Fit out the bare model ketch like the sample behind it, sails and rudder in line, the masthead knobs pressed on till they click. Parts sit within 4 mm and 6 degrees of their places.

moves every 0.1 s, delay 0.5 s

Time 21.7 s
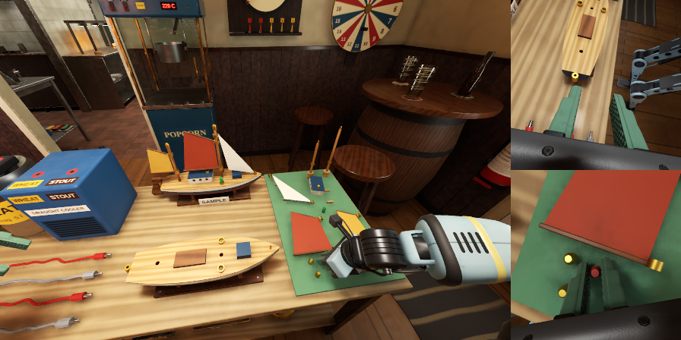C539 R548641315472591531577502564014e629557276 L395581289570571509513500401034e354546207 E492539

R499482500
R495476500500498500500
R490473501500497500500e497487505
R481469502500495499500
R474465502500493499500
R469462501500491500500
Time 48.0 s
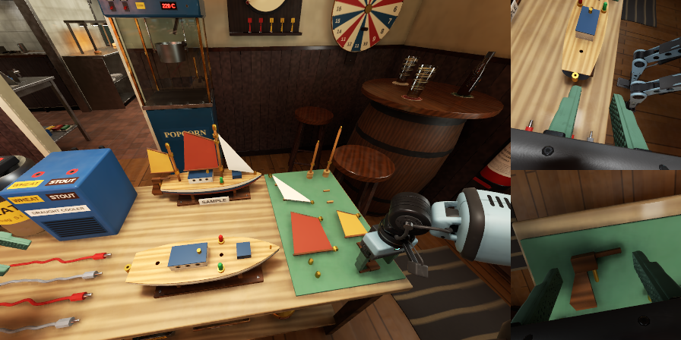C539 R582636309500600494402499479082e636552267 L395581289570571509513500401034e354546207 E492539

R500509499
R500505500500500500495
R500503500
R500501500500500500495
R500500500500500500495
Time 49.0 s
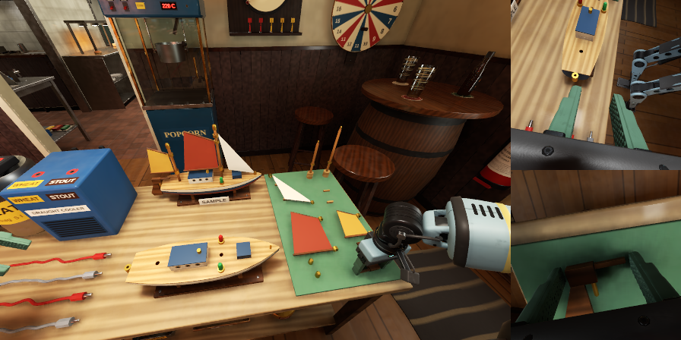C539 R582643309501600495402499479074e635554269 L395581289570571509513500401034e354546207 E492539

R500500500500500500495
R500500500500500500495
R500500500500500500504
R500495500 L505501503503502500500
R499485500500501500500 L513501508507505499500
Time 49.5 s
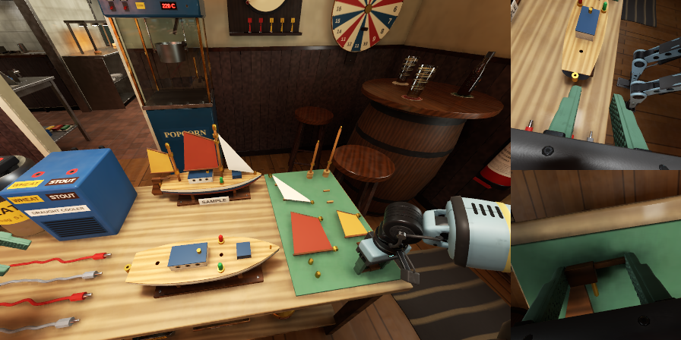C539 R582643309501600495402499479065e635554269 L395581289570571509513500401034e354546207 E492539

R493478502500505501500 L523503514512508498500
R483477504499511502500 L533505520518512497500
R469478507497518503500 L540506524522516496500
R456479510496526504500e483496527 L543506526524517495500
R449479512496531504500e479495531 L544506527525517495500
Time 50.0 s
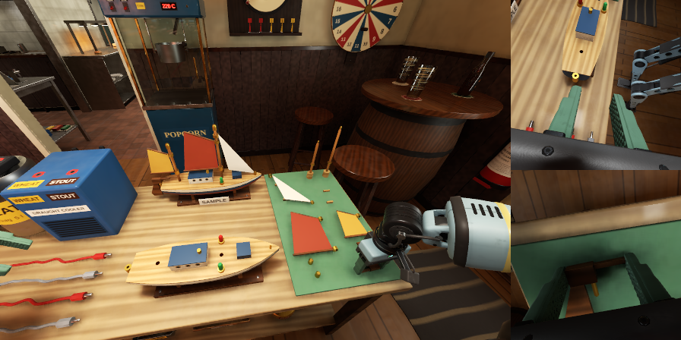C539 R582643309501600495402499479065e635554269 L396581290570571509512502401034e354546207 E492539

R447479513496532504500e477496530 L545506526525517495500e503503533
R447479513496532505500e477497528 L542505523523515496500
R447479513497533505500e476496526 L535503520520513497500
R448479513497533505500e474495525 L531504517518512497500
R447478514496533505500 L530504517518511496500
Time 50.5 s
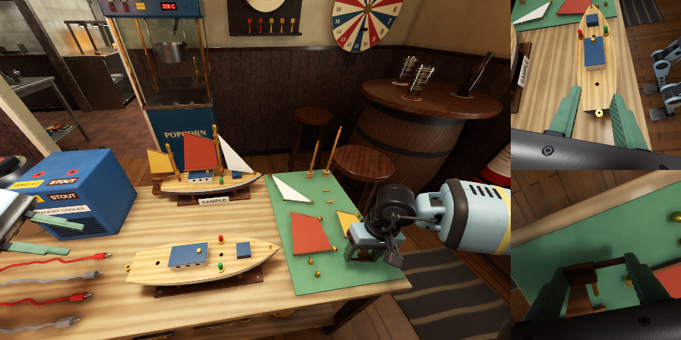C539 R569631312495600492400495506065e631552274 L414584301577562514489534407034e354548217 E492539

R447479514496533505500 L534505519519513496500
R447479514497532505500 L540505522522515496500
R448479514497532505500 L544506525524516496500
R448478514496533505500e467491519 L544506525525517496500e525520541
R448478514496533505500e464489518 L543506523525517496500e529524539
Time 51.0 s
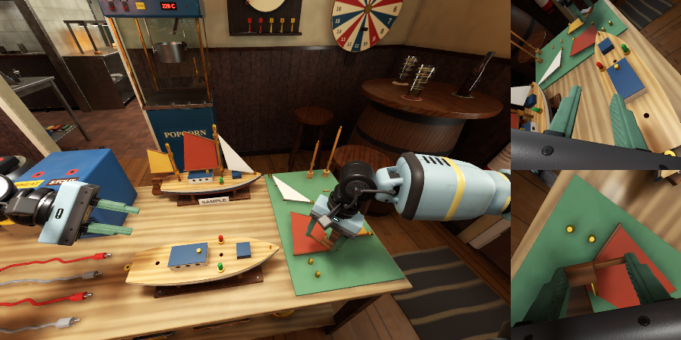C539 R541620319482598491422491562065e618549290 L435586312585550514471569433034e357550234 E492539

R449479514496533505500e462489516 L541506521523516496500e532527535
R449479514497532505500e462490514 L534505518519513496500
R451480514497531505500e460489512 L524503513514509497500
R459483512497526504500 L514502507508505499500
R470487509498519503500 L505501503
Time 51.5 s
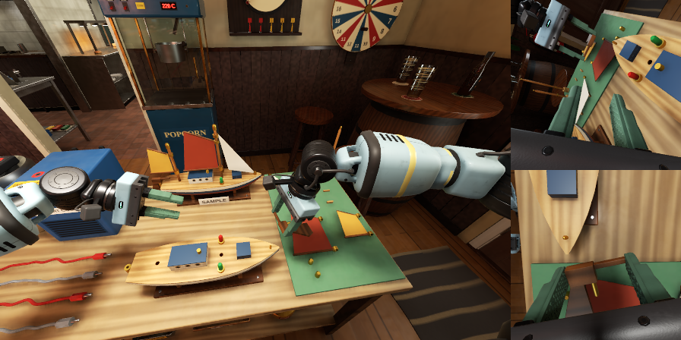C539 R513608326471596498472493596065e601546302 L456589324592538507464590476034e367560254 E492539

R483493505499512502500 L501500501501500500500
R493497502
hold
R501500500500500500500
hold
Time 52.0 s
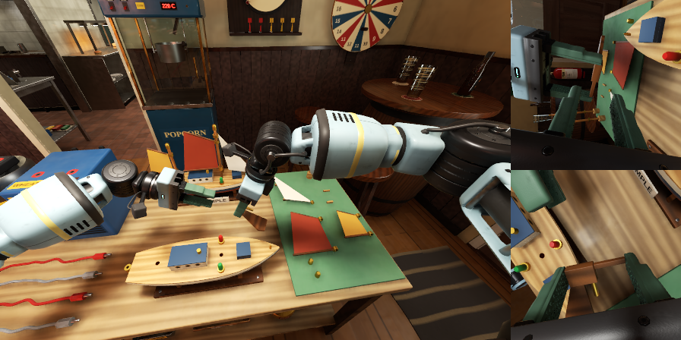C539 R487598334466594510527500596065e580541309 L472591332595532497469594512034e381569267 E492539

L504502500
L512504500501500501500
R500500500 L520507499
L523507499
L520507499
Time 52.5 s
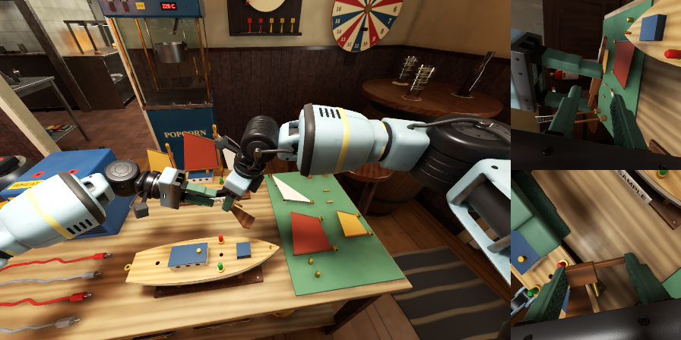C539 R482596335466593512538502593065e576540310 L473591332595532497469594513034e381569267 E492539

L513505500501500500500
L507503500501500500495
L504502500500500500500
L502501500500500500495
hold
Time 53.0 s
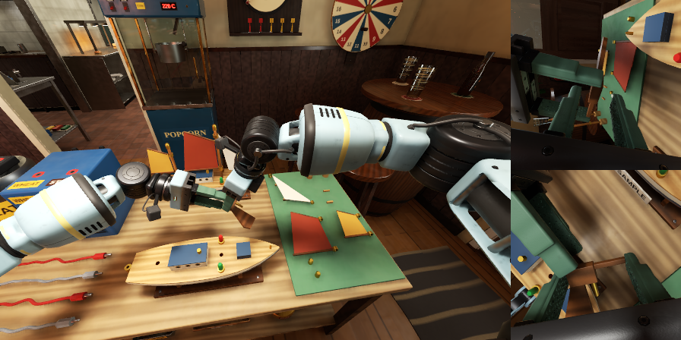C539 R482596335466593512538502593065e576540310 L480594332594533497468594514034e384571270 E492539

L500500500500500500495
hold
L500500500500500500495
hold
L500499500500500500495
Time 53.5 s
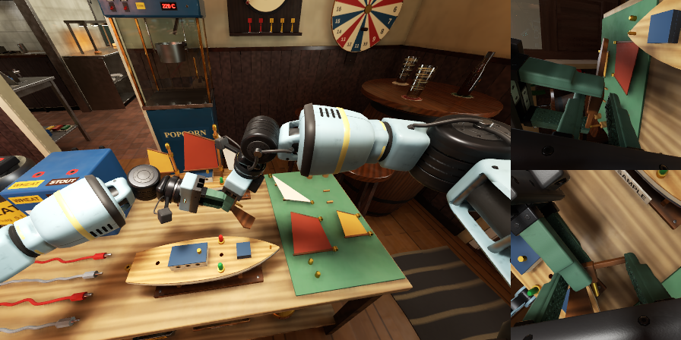C539 R482596335466593512538502593065e576540310 L484595332594533498468593515024e386572271 E492539

hold
L499500500500500500497
hold
L499500500500500500497
L499501500500500500497
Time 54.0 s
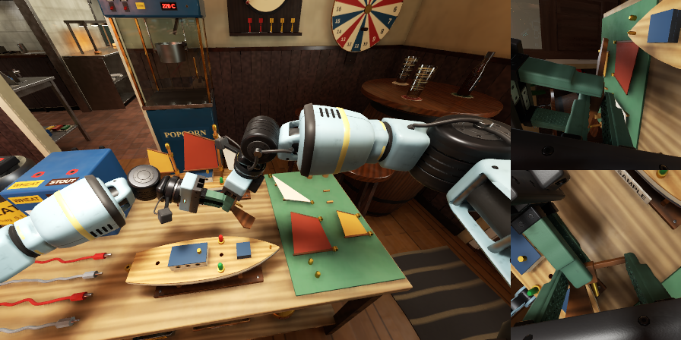C539 R482596335466593512537502593065e576540310 L484595332594533498468593515014e386572271 E492539

L499501500500500500497
L499501500500500500497
L499500500500500500497
L499500500500500500497
R501499500500500500513 L499500500500500500497
L499500500500500500497
L500500500500500500497
L500500500500500500497
R500499499 L500500500500500500497
R503490498 L500500500500501500497
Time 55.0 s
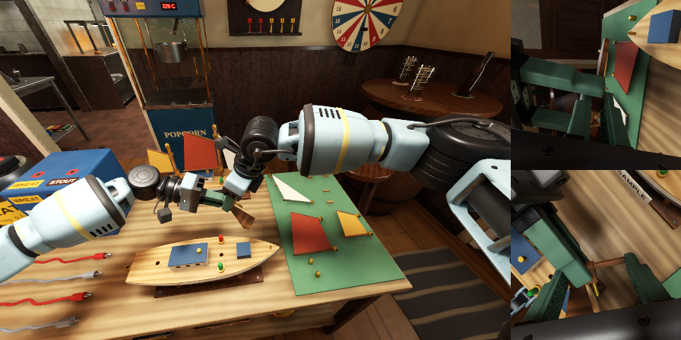C539 R482596335466593512538501593066e576540310 L484595332594533498468593515011e386572271 E492539

R508482499
R517483508502504502500 L501499500
R526492518504508504500 L499499499501500500500
R534501529506511505500 L491497495504503503500
R539508537508513506495 L479495490508507506500e488486495
R540512540508515506500 L466491484513512510500e481479491
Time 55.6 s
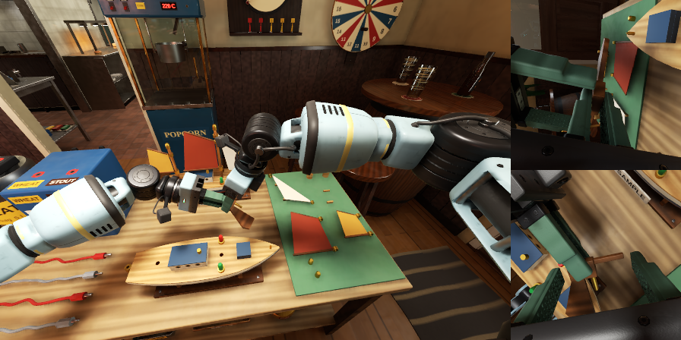C539 R483593335466593513538501593078e576539309 L483596332594533497468593515011e386572271 E492539

R540513540508515507495 L456490479517516514497e478476487
R541513540508515507500 L449492477520518516500e476476482
R542511539509515507495 L446493476521519516500e477476480
R542513539508515506500 L445498476521520517500e477480476
R541513540508515506495 L445501477521520517500e478481474
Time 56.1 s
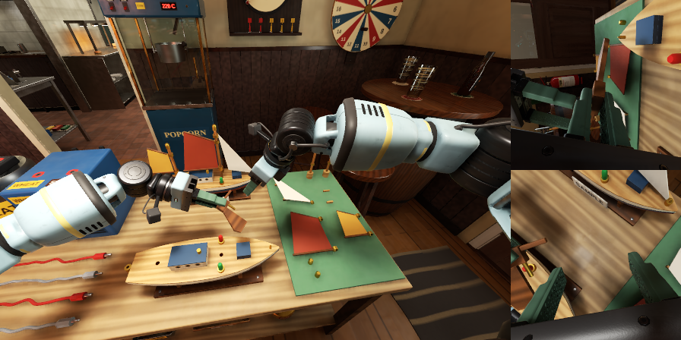C539 R500592348462588528554496584073e590539306 L477594329592539494464590525011e383570270 E492539

R541513540509515507500 L444505477521520517500
R541513539509515507495e512513492 L444508478521520517500
R541515538508515506500 L445513478521520517500
R541517537508515506495 L447517479520519517500
R540519537508514506500 L453521482518517515500
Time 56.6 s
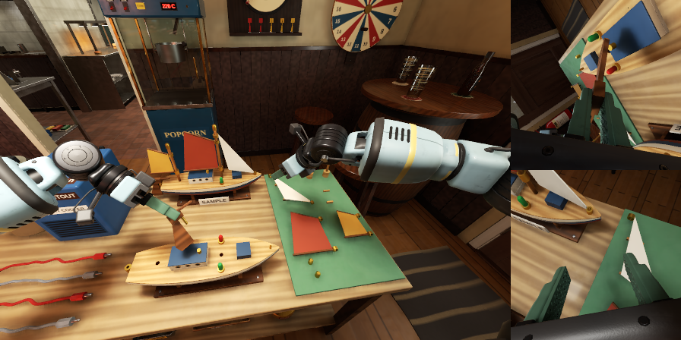C539 R521599370463577551576494565058e605546300 L450591317572568486457560568011e371558260 E492539

R540520537508514506495 L462524486516514513500
R538520535508514506500 L479528491511510509500
R536520532507513506495e490521501 L494530496506506505500
R528516525506510505500e490516502 L504527499
R518511517504507503494 L508520501
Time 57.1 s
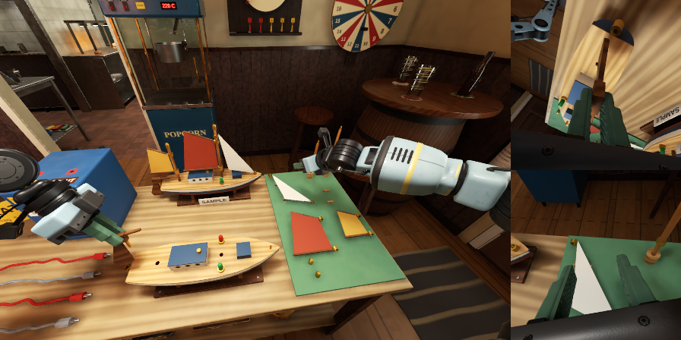C539 R543607391471564571591496541048e610554296 L421597305544589496475516595011e360552242 E492539

R508507508 L506512500500500500500
hold
R500499500501500500500
hold
hold
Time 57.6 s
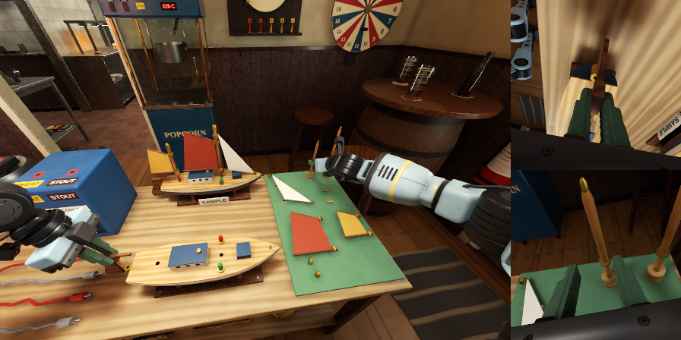C539 R561617407482552583598502520032e606565296 L414612302534594504487500599011e357554232 E492539

hold
R499500500
L501500500
R499499501
hold
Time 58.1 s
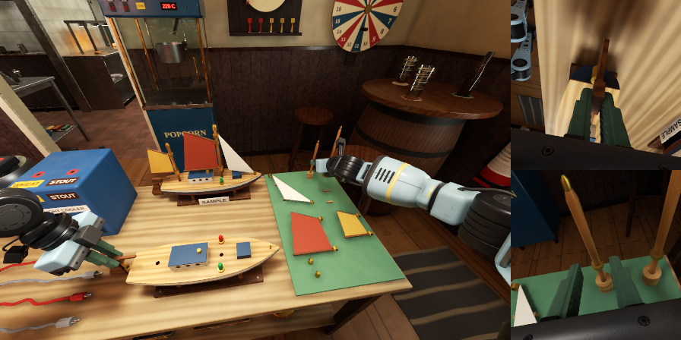C539 R563617408483551584598502518032e605567296 L415613302534594505487500599011e358555233 E492539

R499500500 L500499500
hold
hold
R499502506 L500504500
R498503513 L501508500
R497504516501500499500 L501510500500501500500
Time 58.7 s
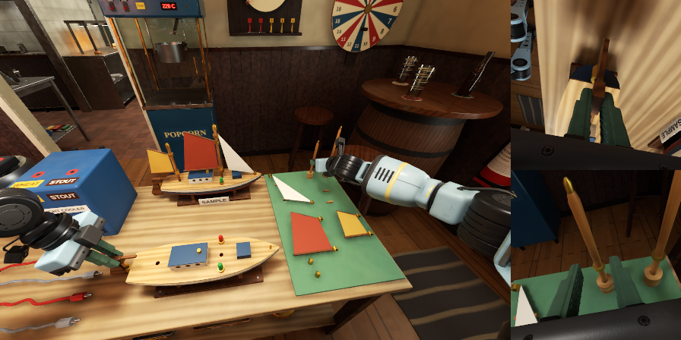C539 R562617409483551584598502518032e605567296 L416613302534594505487500599011e358555233 E492539

R497503515 L500508501
R498503511 L500509500
R499500507500500500495 L500511500
R499501504 L500511500
R499501502500500500495 L500507500500500500497
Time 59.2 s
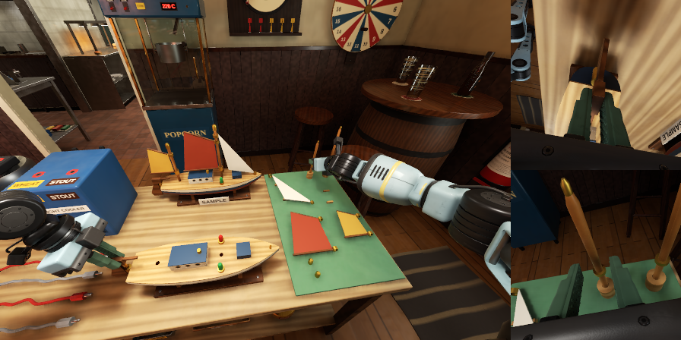C539 R562618412483551584598502518032e602568298 L416615302534594504487500599011e358556233 E492539

R500501501 L499503500
R501500500500500500495
hold
R500500500500500500495
hold
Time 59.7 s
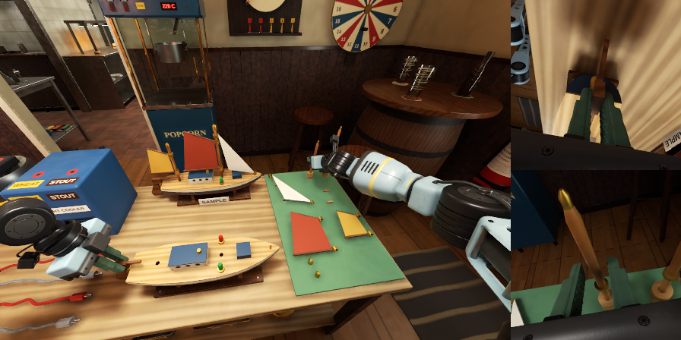C539 R561619417483551585598502518023e595568301 L416620302535594504488500599011e358558234 E492539

R500500500500500500496
R500500500
R499500500500500500497
L500500500500500500513
hold
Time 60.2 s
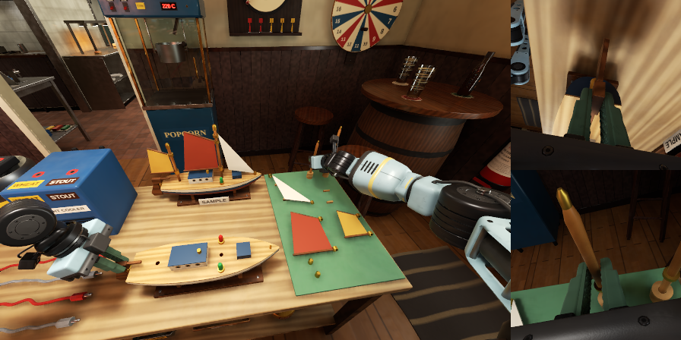C539 R561619417483551585598501518013e595568301 L416621303535594504488500599011e358558234 E492539

hold
hold
R500498500 L500499500
R500490500 L497491499
R499480500 L493481498499497499500e497490494
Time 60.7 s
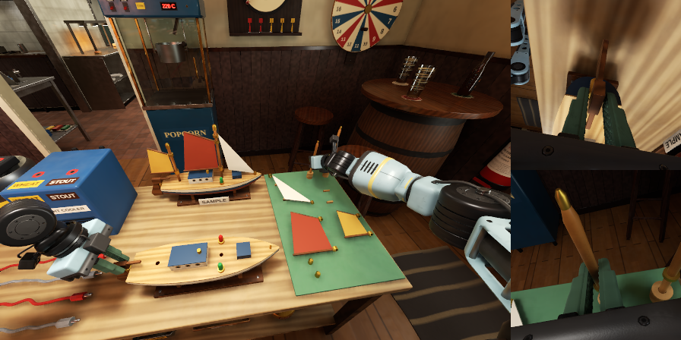C539 R561619417484551585598501518009e595568301 L416621303535594504488500599024e358558234 E492539

R499472499 L490477496493488499500e497488495
R497468497 L489477494486478498500
R491464493500498501500e513478498 L490481493481471497500
R485460488500496500500 L491484493479467497510
R481456484500494500500 L492485493478466497500
R477455482499493500500 L493486492478467497500
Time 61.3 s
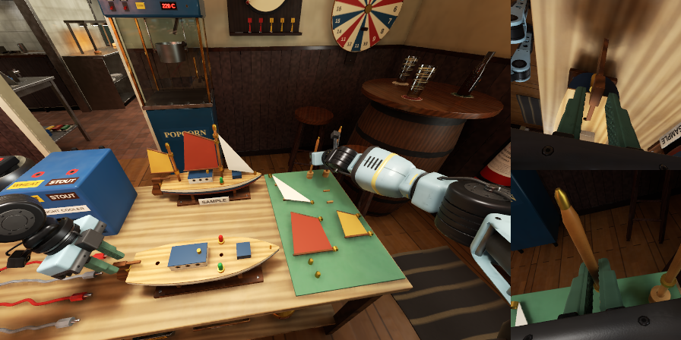C539 R561614417484551585598501518009e596566301 L414616302535594504484502599024e358556233 E492539

R472457478500492500500 L493486493478467497500
R466463473500491500500e510481495 L492485493478466497500
R462474468500490500500e508485496 L492485494478466497500
R458483465500488500500e505491497 L493485494479466497500
R456493464500487500500e503496498 L493485494479466497500
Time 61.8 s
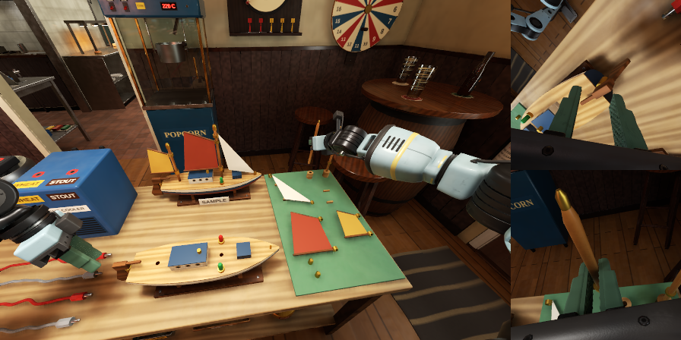C539 R554593411478551583597501525009e604555300 L409606298541591491436535568034e357553232 E492539

R455498464500487501500e500499500 L493485495478466497500
R454502463499487500500e497501502 L493486495478467497500
R454499463500487500500e495500503 L493485495478467497500
R455500462500488500500e492500505 L493486495478466497500
R455500462500488500500e492501505 L492485496478466498500
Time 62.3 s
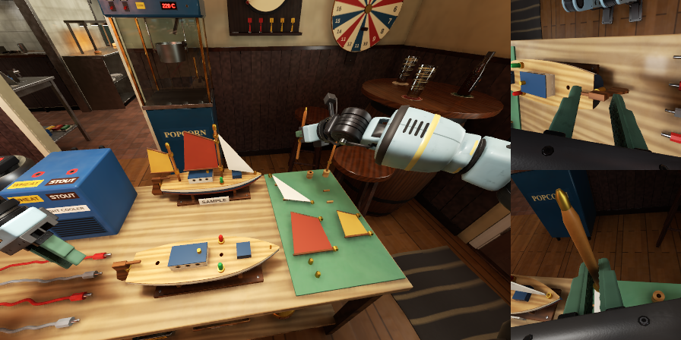C539 R534577394463550578591501542009e609546297 L405598295554583486416554500034e356551228 E492539

R455501462500487500500e488501507 L492485496478466497500
R455500462500487500500e486500508 L492485496479466497500
R455500461499487500500e484500509 L492486496479466497500
R455500462500487501500e480500510 L491486497479467497500
R455500462500487501500 L492488497482472497500
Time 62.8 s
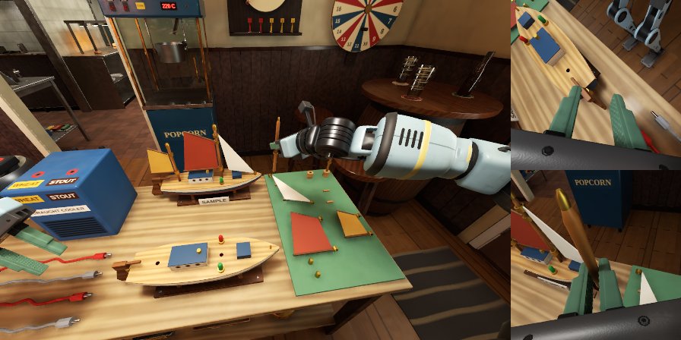C539 R510577374446551567578501562009e607546298 L401590292565575491441543432034e355549221 E492539

R455500461500487500500 L494491498485478498500
R456500461500488500500e474500510 L497495499491487499500
R456500461500488500500e472498510
R456500462500487500500e471498509
R456502462500487500500e468500508
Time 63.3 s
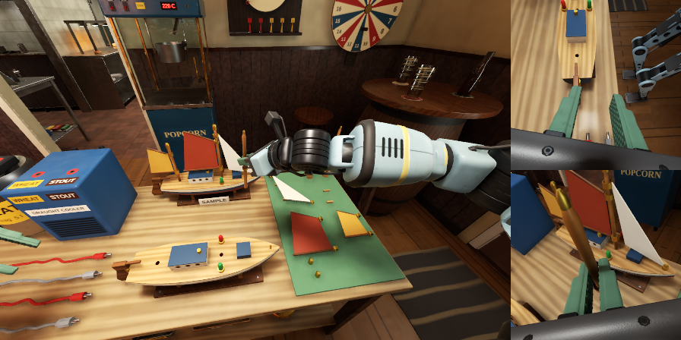C539 R486577353431550553561501579009e599546303 L396582290570571505497510401034e354547211 E492539

R457504462500488500500e466502507
R458510462500488500500e465506506
R459516463500488500500e464511504
R461521464500488501500e465514502
R465527468500489501500
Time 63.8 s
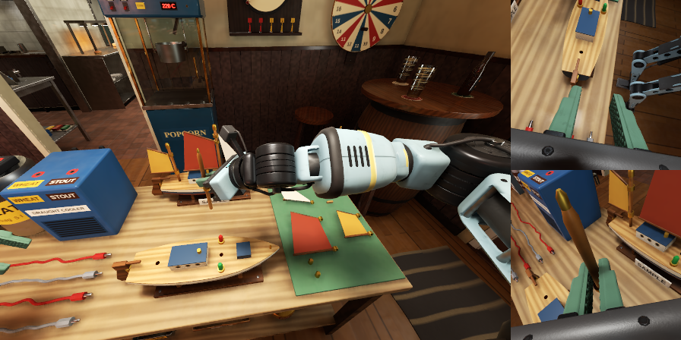C539 R462578332421550535541501591009e584547308 L395580290570571509513500401034e354546208 E492539

R469530472500491500500
R477525479500494500500 L500500500
R486518486500496500500
R494510494
hold
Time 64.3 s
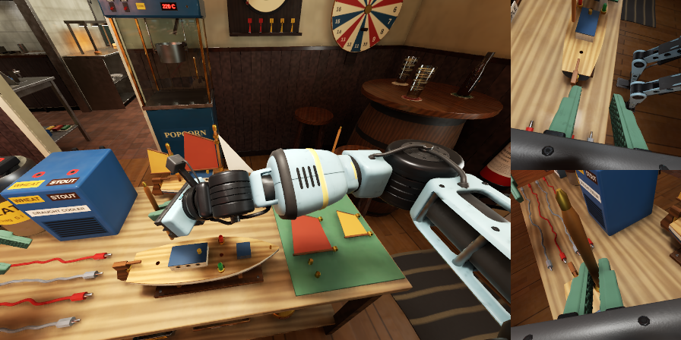C539 R440586312415550517520502598009e565551311 L395581290570571509513500401034e354546208 E492539

hold
hold
hold
hold
R501500500
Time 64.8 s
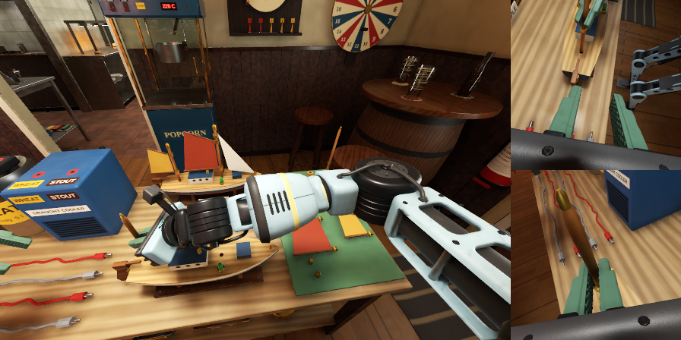C539 R432596304414550510512501599009e555559310 L395581290570571509513500401034e354546208 E492539

hold
R501500500
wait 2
R500504500
R500508500
R500509500
R500507500e499500500
R500504500e499497501
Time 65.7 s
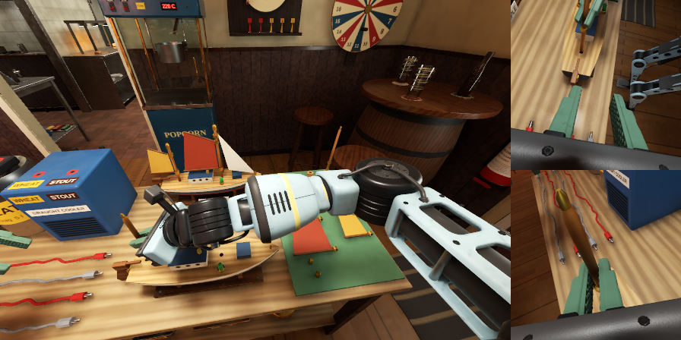C539 R432596304414550510512501599009e555559310 L395581290570571509513500401034e354546208 E492539

Re498499500
hold
hold
R500508500
R500514500
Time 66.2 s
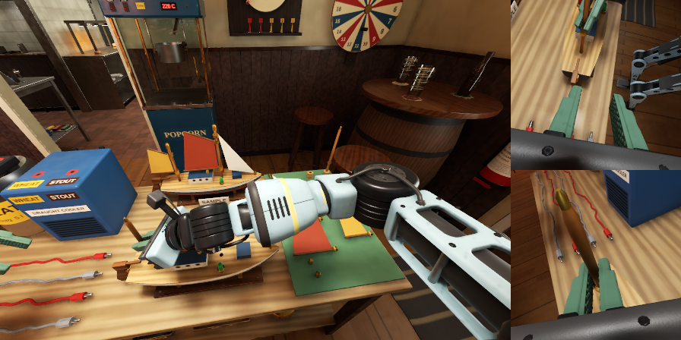C539 R432599304414550510512502599009e555561309 L395581290570571509513500401034e354546208 E492539

R500517500
R500515500
R500511500
R500506500500500500513
R500503500
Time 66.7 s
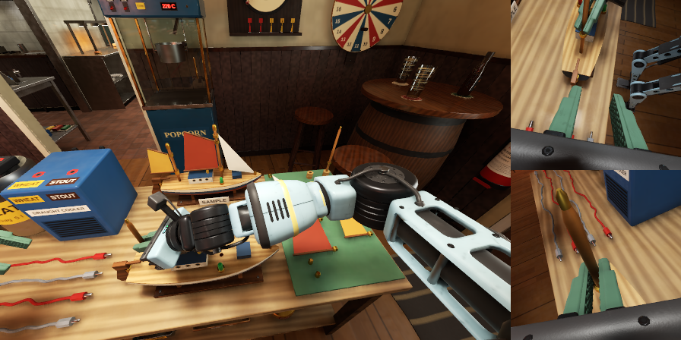C539 R432601304414550510512501599009e555562309 L395581290570571509513500401034e354546208 E492539

hold
hold
R502499500
R510497499
R519495498
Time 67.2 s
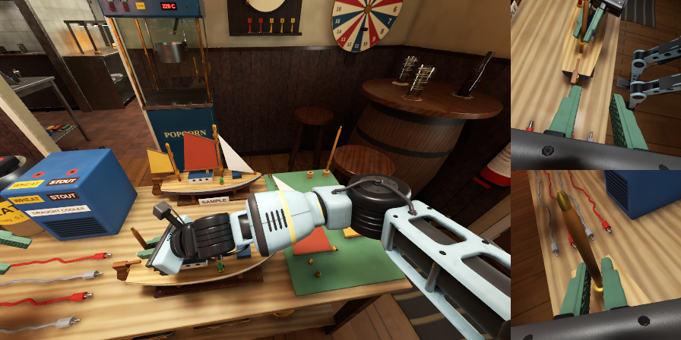C539 R432607304414550510512502599021e555567308 L395581290570571509513500401034e354546208 E492539

R527495501500502499500e526496502
R532495506499504499500e530496501
R535498518499508499500e534500499
R538501528498512499500e535505496
R541502534498515499500e535505494
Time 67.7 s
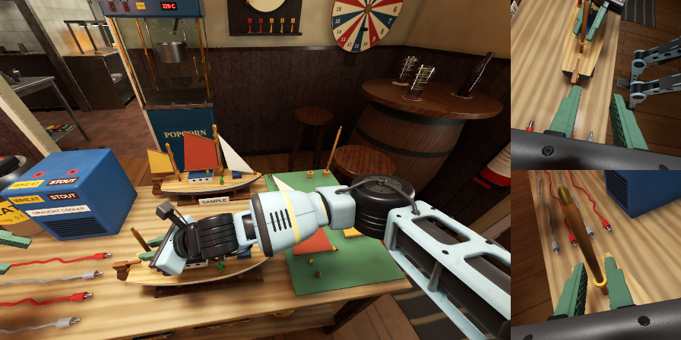C539 R435606304414550510512501599022e557567308 L395581290570571509513500401034e354546208 E492539

R543501536497517499510e535503492
R543501536497517498500e533502491
R543502536498516498500e531501491
R543503536498516499500e529500491
R544502536498517499500e527500490
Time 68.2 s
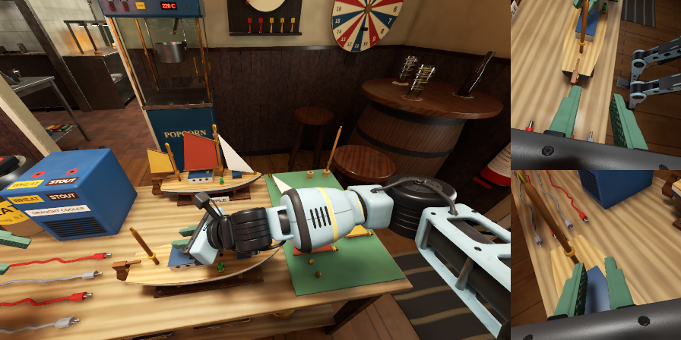C539 R453605312417552521526503596022e573567308 L395580290570571509513500401034e354546208 E492539

R544501536498517498500e524496491
R544502536497517498500
R545502536497517498500
R545503536498517498500e519497491
R545503535498516499500e516495492
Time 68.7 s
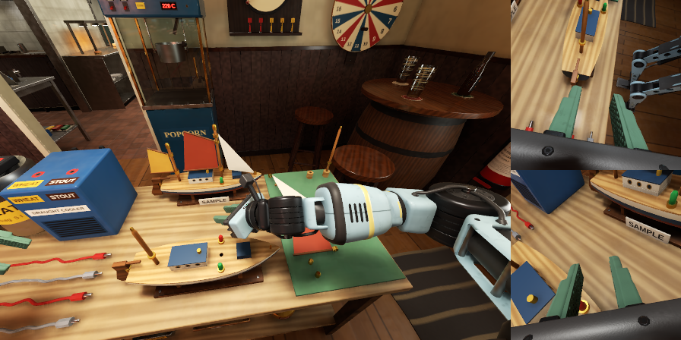C539 R476606332428555542554506584032e591568303 L395580290570571509513500401034e354546208 E492539

R544503535498516499500e514495493
R545502535498517498500e511496494
R545502534497517498500e508496496
R545503534497517499500e508496496
R545505534498516498500e505497498
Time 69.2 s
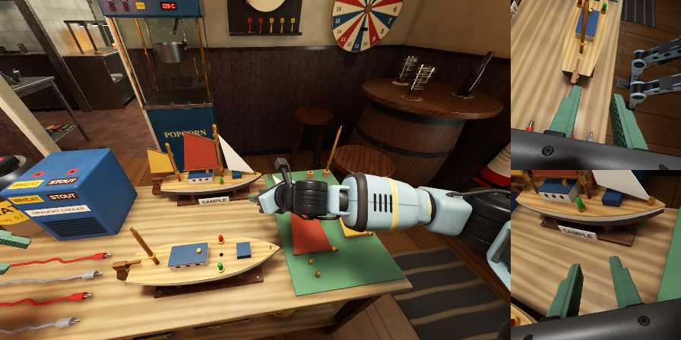C539 R500607351446560560578507563032e602567298 L395580290570571509513500401034e354546208 E492539

R545504534498516498500e502497499
R545505534498517498500e500498500
R545505533498517499500e498499502
R545507532498516499500e496500503
R545506533498516498500e493500505
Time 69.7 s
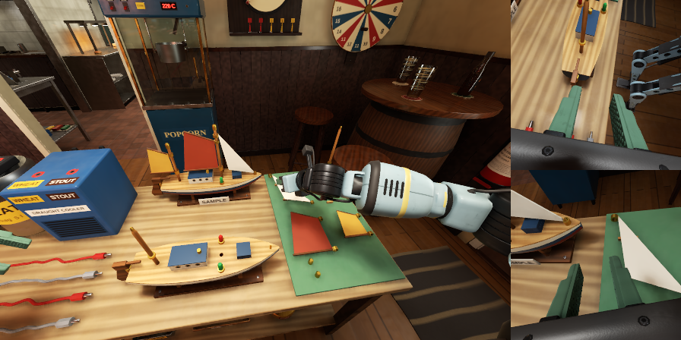C539 R524609370468564570593508535032e608564295 L395580290570571509513500401034e354546208 E492539

R545507533498517498500e489500507
R545510532497517498500e485501509
R544508531498516498500
R542509530498516499500
R539509527498515499500
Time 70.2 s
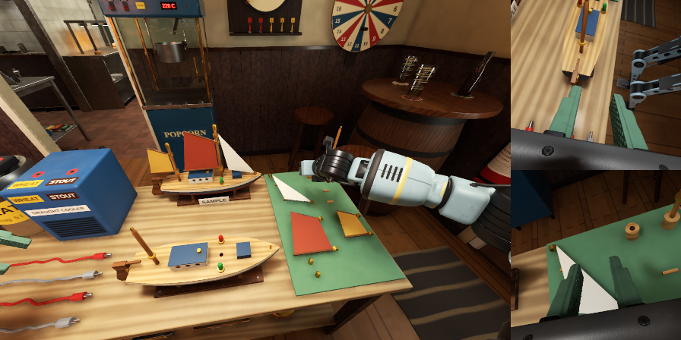C539 R548612389492568573600506506032e608563295 L395580290570571509513500401034e354546208 E492539

R530507521498511499500
R519504514499507499500
R509502507
R502500502500501499500
hold
